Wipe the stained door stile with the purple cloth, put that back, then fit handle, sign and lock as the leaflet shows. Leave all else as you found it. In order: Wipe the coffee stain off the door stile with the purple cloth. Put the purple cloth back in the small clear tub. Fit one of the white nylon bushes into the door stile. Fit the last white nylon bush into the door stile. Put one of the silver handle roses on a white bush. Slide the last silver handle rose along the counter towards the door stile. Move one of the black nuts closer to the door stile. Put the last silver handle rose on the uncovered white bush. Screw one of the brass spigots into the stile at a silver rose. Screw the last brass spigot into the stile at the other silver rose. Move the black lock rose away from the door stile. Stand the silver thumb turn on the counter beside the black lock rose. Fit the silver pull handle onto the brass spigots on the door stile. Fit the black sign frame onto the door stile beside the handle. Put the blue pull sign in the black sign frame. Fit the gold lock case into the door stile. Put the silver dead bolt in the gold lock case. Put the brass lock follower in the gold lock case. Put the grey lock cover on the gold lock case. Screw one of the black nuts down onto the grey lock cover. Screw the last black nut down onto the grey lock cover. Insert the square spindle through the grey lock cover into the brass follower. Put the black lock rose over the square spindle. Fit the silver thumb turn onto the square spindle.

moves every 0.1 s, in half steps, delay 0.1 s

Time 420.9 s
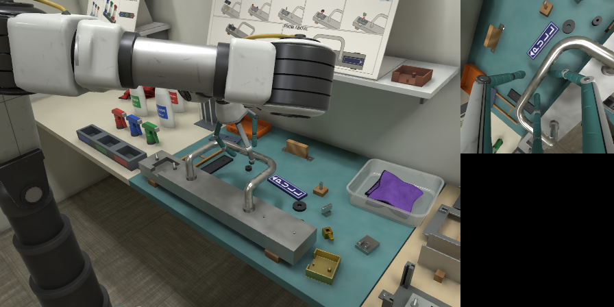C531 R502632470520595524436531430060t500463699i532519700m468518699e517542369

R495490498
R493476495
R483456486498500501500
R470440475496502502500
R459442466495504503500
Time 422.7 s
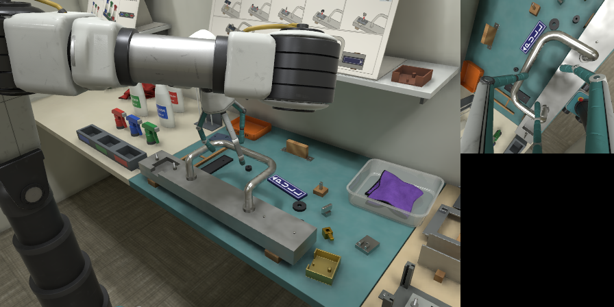C531 R494622462519596520433527431094t500471699i557533700m443533700e517538366

Ri520512494m481511495
Ri515509496m486508496
Ri511506497m489506497
Ri508505498m492505498
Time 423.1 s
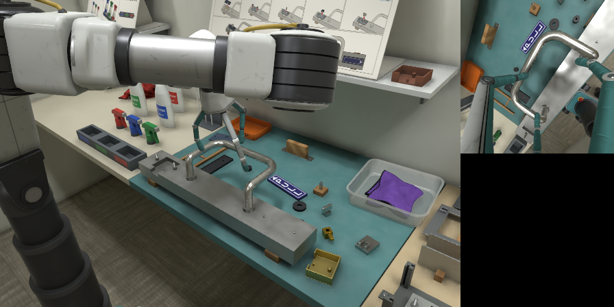C531 R494622462519596520433527431138t500471699i586550693m415549693e517538366

Ri508504498m493504499
Ri507504498m493504499
Ri507504498m493504498
Ri507504497m492505497
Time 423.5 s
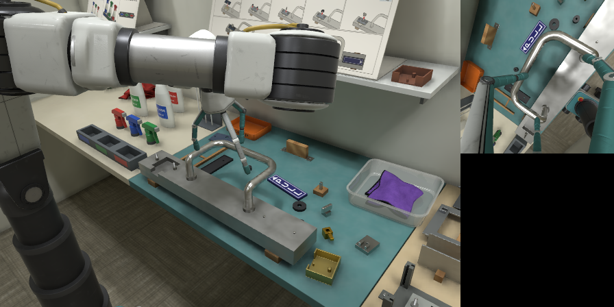C531 R494622462519596520433527431153t500471699i596556691m405555691e517538366

Ri507504497m492505497
Ri507504497m493504497
Ri506504497m493504496
Ri506504497m492504496
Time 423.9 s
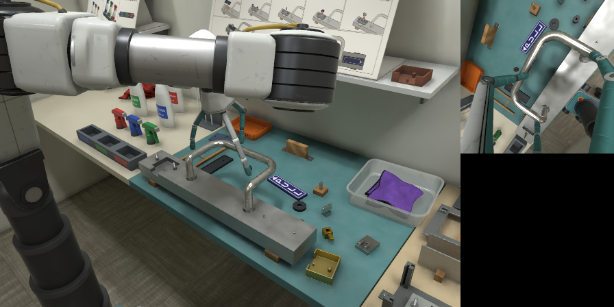C531 R494622462519596520433527431169t500471699i606561686m395561687e517538366

Ri506503496m493504496
hold
R498502501i502501499
R496512500
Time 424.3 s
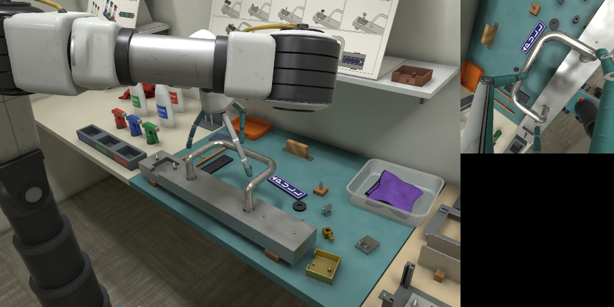C531 R494622462519596520433527431175t500471699i612565683m388565683e517538366

R496520500
R496526500
R497524499e498508496
R498522501e500502496
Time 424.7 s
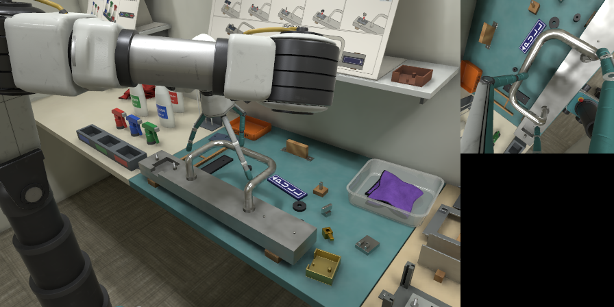C531 R494626462519596519433527431175t500471699i613565683m387565683e517540367

R498518501
R497518499
R497516499
R497520499i498499501m502500501
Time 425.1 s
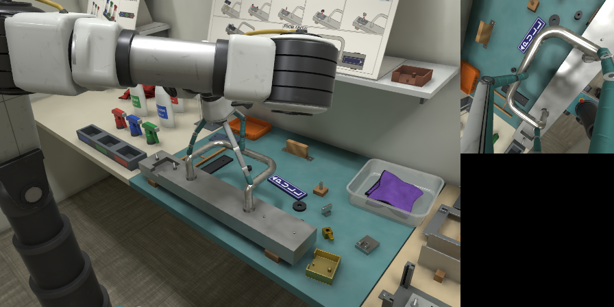C531 R494629462519596520433527431175t500471699i614566682m386566681e517540367

R497524499i496499502m504499503
R499526498i494498504m507498505
R499530498i490498506m511496508
R499530498i486498509m517493512
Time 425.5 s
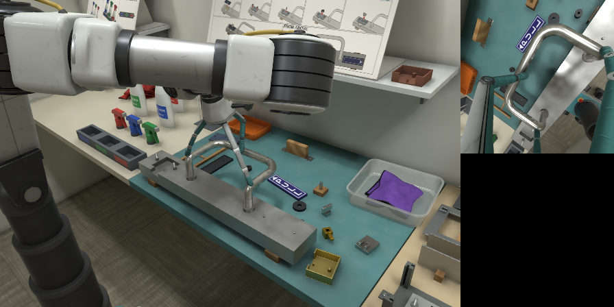C531 R494630462518597518433526430175t500471699i617565680m382567679e517540368

R501530497
hold
hold
hold
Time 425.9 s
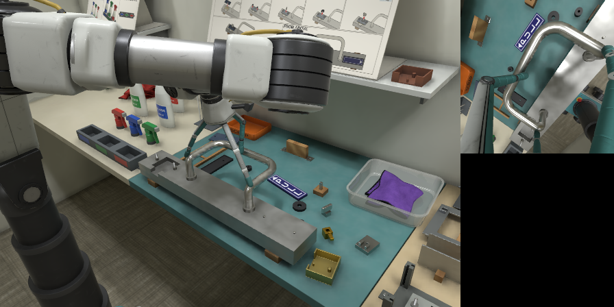C531 R493631463517597516433524429175t500471699i619566678m382567679e517541370

hold
R503510494
R503494494
R504476495
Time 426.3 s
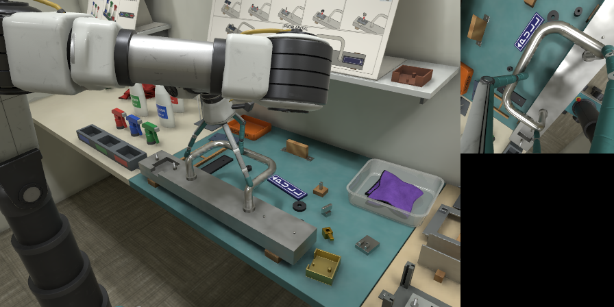C531 R493631462517597516433523429175t500471699i617566679m382566679e517540370

R506462499
R518458515i491497506m514494510
R532464533i497498502m507496505
R537476543
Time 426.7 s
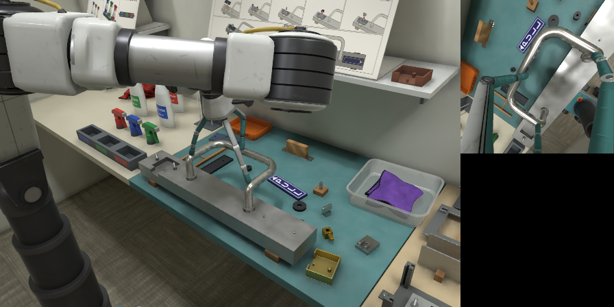C531 R495627462518597518433526430168t500471699i604564688m396562689e517539368

R534486541
R522492529
hold
hold
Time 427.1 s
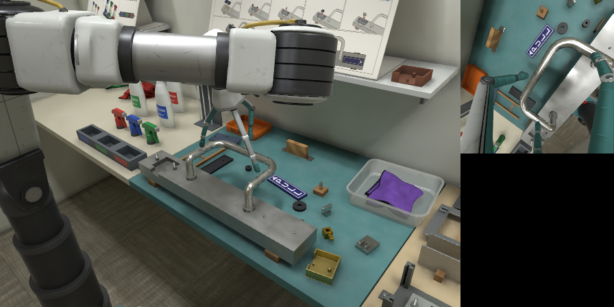C531 R501624469519596519433527431167t500471699i603563688m397561689e518538371

hold
hold
hold
Rt500487500i488489508m513491507
Ri485488509
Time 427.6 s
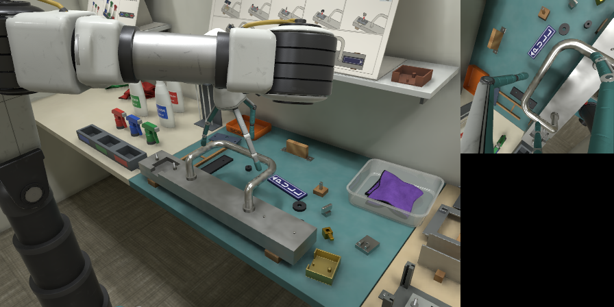C531 R501624470519596520433527431164t500468700i601561690m400559691e518538371

Rt500490500i480486511m521486511
Ri478487509m521487509
Ri478487508m522487508
Ri483490505m516491504
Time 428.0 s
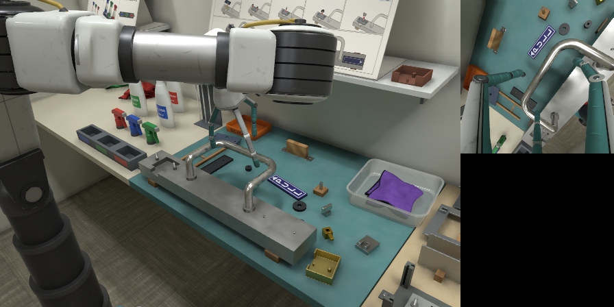C531 R501624470519596520433527431132t500458700i576544702m424544703e518538371

Ri488493502m512493502
Ri491495500m509495500
Ri493496500m508495500
Ri493496499m507496499
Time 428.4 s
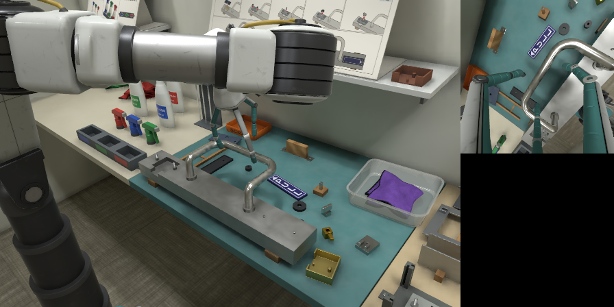C531 R501624470519596520433527431106t500458700i559534705m441534705e518538371

Ri493496499m508496499
Ri493496499m507496499
Ri493496498m507496498
Ri493496498m507496498
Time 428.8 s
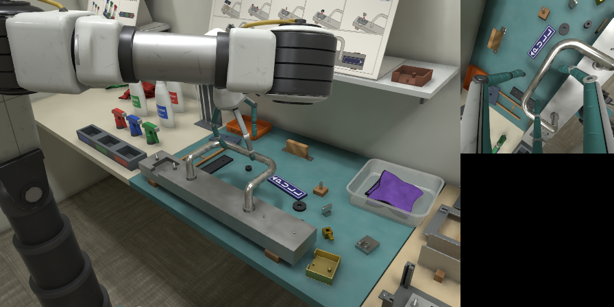C531 R501624470519596520433527431090t500458700i549528704m452528704e518538371

R497506499t500506500i513508496m488507496
R497522499t500511500i511506497m490506497
R497536499t500512500i504502498m497502498
R496544500t500512500i493496499m508495499
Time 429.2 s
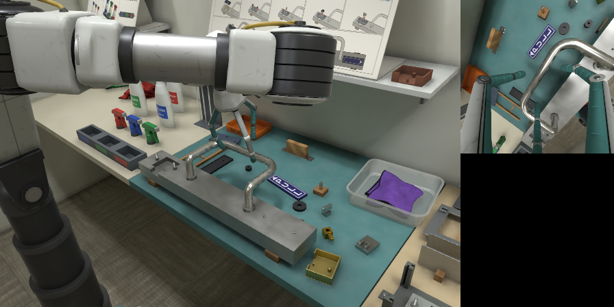C531 R501627469519596519433527431094t500468700i556532700m445532700e518539371

R496538500t500512500i491495500m509494500
Rt500512500i491495500m510494500
Rt500505500i490494500m510494500
R497502499t500500499i490494500m510494500
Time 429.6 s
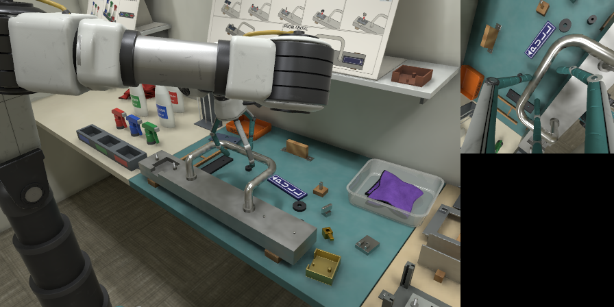C531 R501632470519596520433528431069t500480700i546527700m456525700e517541372

Ri490494500m510494500
Ri490494500m511494500
Rt500499500i489494499m511494499
Ri489494499m511494499
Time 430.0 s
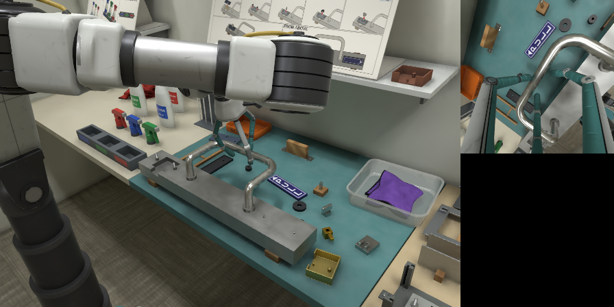C531 R501632470519596520433528431047t500478699i531518700m472516700e517542372

Ri489494500m511494500
Ri490494500m510494500
Ri490494500m509495500
Ri496497500m504497500
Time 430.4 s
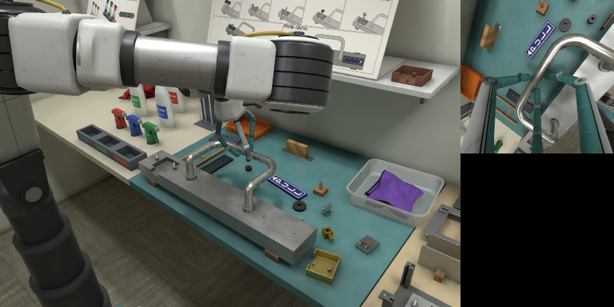C531 R501632470519596520433527431029t500477699i518510699m484510700e517542372

Ri500499500m504497500
Rt500510497i489493496m511493496
Rt500521493i476486489m523485489
Rt500528490i468481484m532480483
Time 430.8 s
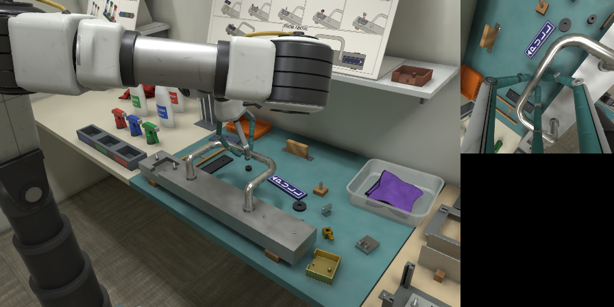C531 R501632469519596520433527431021t500478699i513509698m489509699e517542372

Rm526481485
Rt500527490i478482488m523481487
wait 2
R497494499
R497492499
R497490499
R497488499
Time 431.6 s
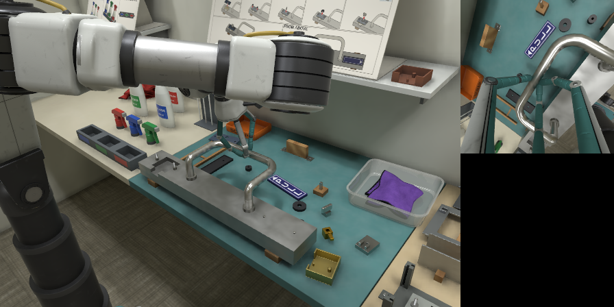C531 R501632470519596519433527431013t500480698i504508696m496508696e517542372

hold
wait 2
R496494500t500523492i482484490m519483489
R496498500t500510497i498493497m503492497
R497500499t500494501i516503503m484503502
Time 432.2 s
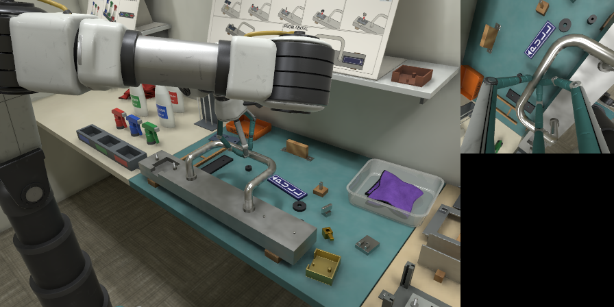C531 R501632470519596519433527431013t500480698i505509696m496509696e517541372

R497500499t500489501i522507503m477507503
Rt500488501i524508503m475508503
Rt500493501i514505502m484506502
Rt500499501i503501501m497501501
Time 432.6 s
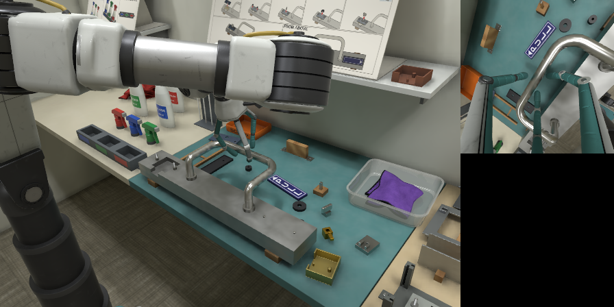C531 R501632470519596520433528431051t500468699i527516699m472516699e517542372

Rm502499500
Rt500501500i497499500
R496496500
R494482497m501500500
R490468494e503480489
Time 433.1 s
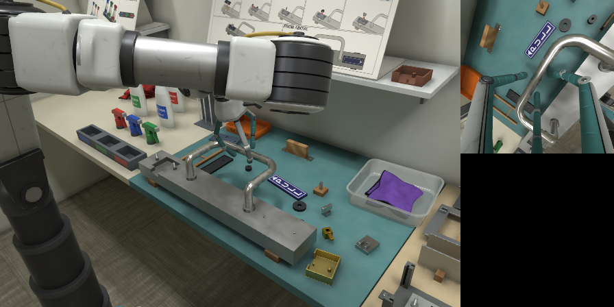C531 R501632469519596520433527431050t500469700i527516700m472516700e517541372

R488456491
R488454491
R492466493
hold
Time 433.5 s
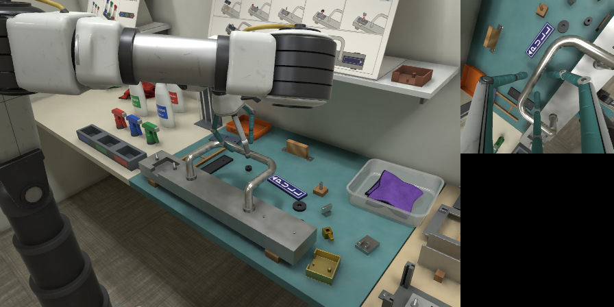C531 R500627468519596520433528431050t500469700i527516700m472516700e518539371

hold
hold
hold
R494476506501506502500t500495500i504503500m496502500
R489458513500514504500t500489500i509505500m491505500
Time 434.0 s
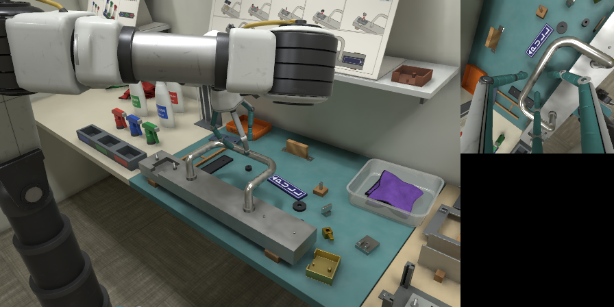C531 R500624468519596520433527431050t500469700i527516700m472516700e518537370

R476452531501534511500t500488500i510506500m490506500
R465460549502554517500
R458474564503570521500
R454486571503578521500
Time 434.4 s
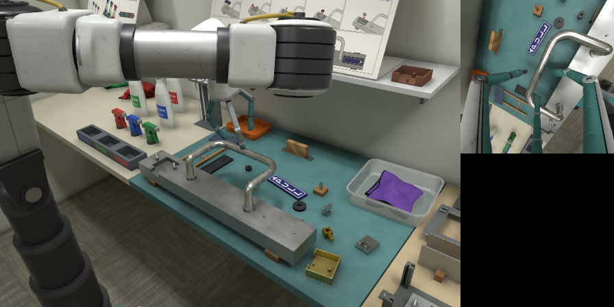C531 R497618472517597518422524442073t500456700i537521700m463521700e518536375

R451494570500580521500e490510590
R451496570500580521500e485510590
R451496570499580519500
R451502570498582517500
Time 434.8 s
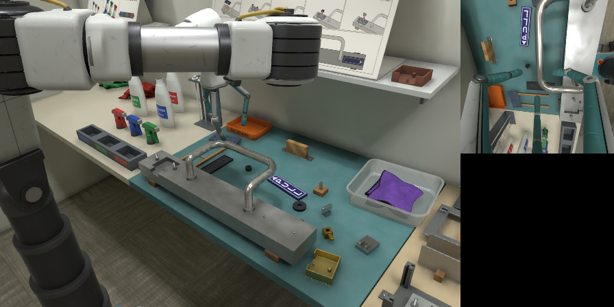C531 R488617484511599511402512488075t500456700i538522700m462522700e516538395

R451524570497582515500
R452554567497580515500
R457588562496572514500
R462612555497566511500
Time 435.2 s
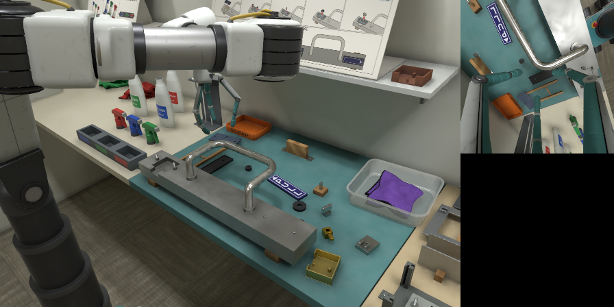C531 R482621494506600506404504528075t500456700i538522700m462522700e512542406

R464626551495560507500e455572559
R466630546495556507500e452572554
R473618538496544505500
R480600527499530503500
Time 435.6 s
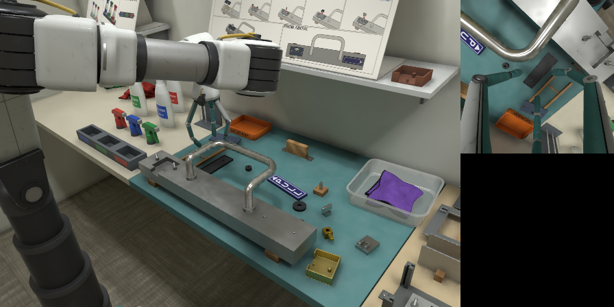C531 R476640503502600501420501560075t500456700i538522700m462522700e504553417

R489572513500518500500
R493546504
R496522502
hold
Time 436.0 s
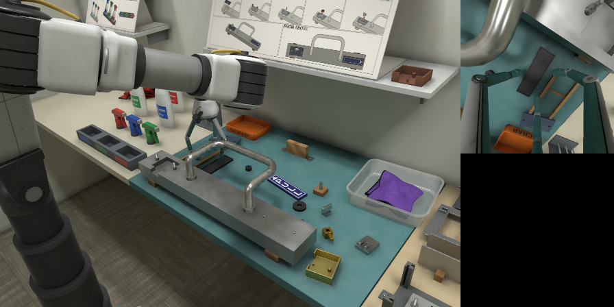C531 R473654506500600499429501571075t500456700i538522700m462522700e499561421

hold
R497498499
hold
hold
R499512498
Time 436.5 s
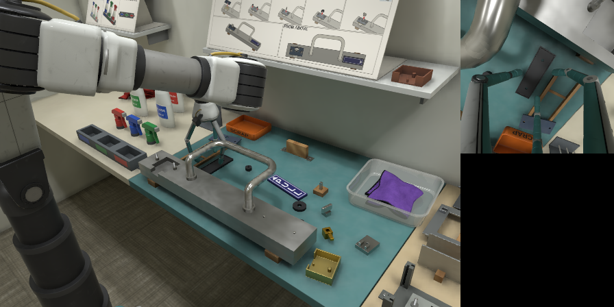C531 R473656506500600500430500571075t500456700i538522700m462522700e499562421

R498526496500498500500
R498536496
R497536499
R497526499
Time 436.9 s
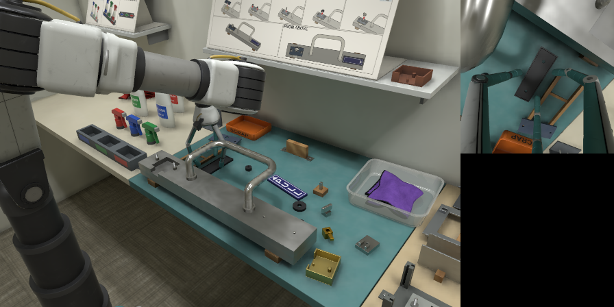C531 R473661506500600500429500570075t500456700i538522700m462522700e498564421

hold
hold
hold
hold
Rt500506500i495497500m505497500
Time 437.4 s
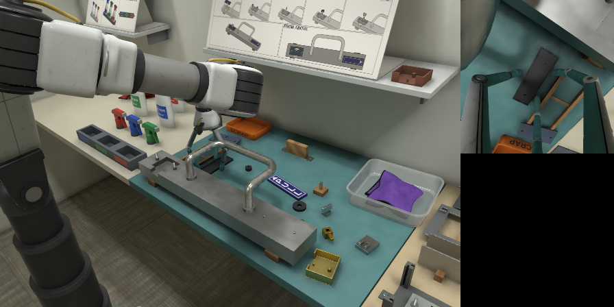C531 R473663506500600500429500570075t500456700i538522700m462522700e497565421

Rt500511500i490494500m510494500
Rt500512500i489494500m511494500
Rt500512500i489494500m511494500
Rt500504499i496497499m503497499
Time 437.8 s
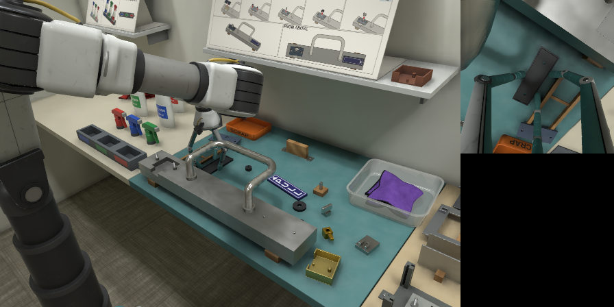C531 R473663506500600500429500570056t500465700i529518700m471518700e497565421

Rt500509497i491493497m508493497
Rt500514496i486488495m514488495
Rt500515496
Rt500516496i489487496m509490497
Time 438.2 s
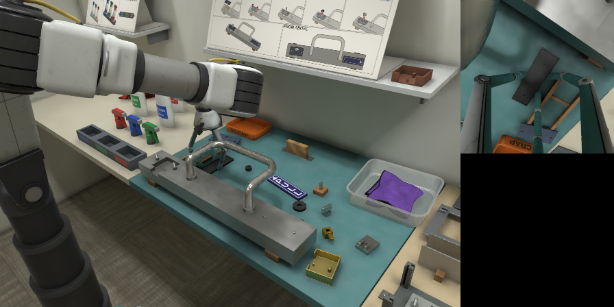C531 R473663506500600500429500570048t500465699i523517699m477517698e497565421

Rt500515497i497489498m504488498
Ri499489498m503488498
Ri499488498m502487498
hold
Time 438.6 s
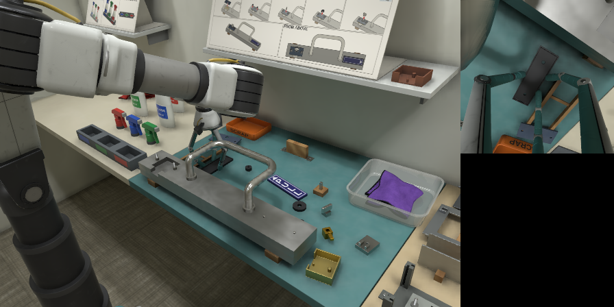C531 R473663506500600500429500570046t500464699i521515698m478516698e497565421

hold
Ri500489499m501487498
hold
Ri501488499m500487498
hold
R497486499
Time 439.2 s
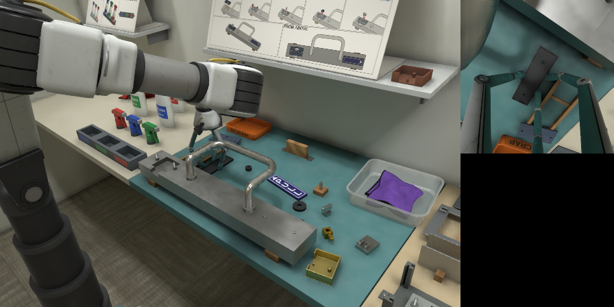C531 R473663506500600500429500570047t500463699i522514698m477515698e497565421

R497468499
R498436501
R498402501e525450496
R498376501e529438495
